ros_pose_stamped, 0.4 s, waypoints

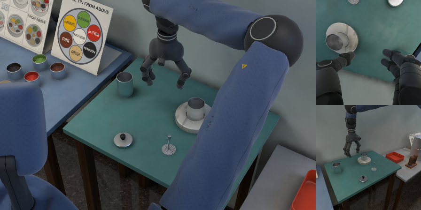R 774 128 129, 0 1 -100, -27 96 1, 77, tips 0 -50 177, 15 49 178, -15 49 178. Base. Camera -198 -440 1150, 60 37 -71, 53 -85 1
pose: {position: {x: 0.7740, y: 0.1276, z: 0.1290}, orientation: {x: 0.139, y: -0.990, z: -0.004, w: 0.002}}
gripper: {position: 0.0766}
thumb: {thumb_x: 0.0000, thumb_y: -0.0503, thumb_z: 0.1768}
index: {index_x: 0.0152, index_y: 0.0488, index_z: 0.1781}
middle: {middle_x: -0.0152, middle_y: 0.0488, middle_z: 0.1777}
base: {forward: 0.0000, left: 0.0000, turn_left: 0.000}

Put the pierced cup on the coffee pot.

pose: {position: {x: 0.7605, y: 0.2915, z: 0.1168}, orientation: {x: 0.000, y: -1.000, z: -0.004, w: 0.001}}
gripper: {position: 0.0759}
thumb: {thumb_x: 0.0000, thumb_y: -0.0500, thumb_z: 0.1768}
index: {index_x: 0.0152, index_y: 0.0489, index_z: 0.1774}
middle: {middle_x: -0.0152, middle_y: 0.0485, middle_z: 0.1777}
base: {forward: 0.0001, left: 0.0000, turn_left: 0.000}
